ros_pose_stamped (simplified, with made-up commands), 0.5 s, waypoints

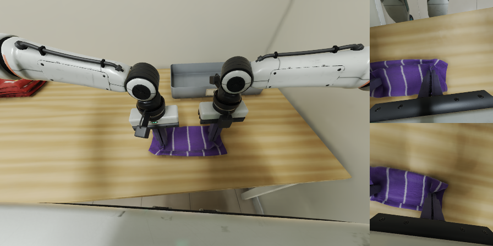R 395 -87 22, 0 2 -100, 15 -99 -2, 2. L 368 95 18, 0 -3 -100, -14 99 -2, 3. Base. Head 3 53. Camera 144 4 435, 60 3 -80, 5 -100 0
right_pose: {position: {x: 0.3954, y: -0.0874, z: 0.0219}, orientation: {x: -0.997, y: -0.074, z: 0.000, w: 0.011}}
right_gripper: {position: 0.0021}
left_pose: {position: {x: 0.3679, y: 0.0951, z: 0.0179}, orientation: {x: 0.070, y: -0.997, z: 0.013, w: 0.000}}
left_gripper: {position: 0.0032}
base: {forward: 0.0000, left: 0.0000, turn_left: 0.000}
head: {pan: 0.052, tilt: 0.921}

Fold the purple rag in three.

right_pose: {position: {x: 0.3956, y: -0.0946, z: 0.0156}, orientation: {x: -0.997, y: -0.073, z: 0.000, w: 0.011}}
right_gripper: {position: 0.0251}
left_pose: {position: {x: 0.3666, y: 0.1025, z: 0.0147}, orientation: {x: 0.070, y: -0.997, z: 0.009, w: 0.000}}
left_gripper: {position: 0.0256}
head: {pan: 0.053, tilt: 0.919}
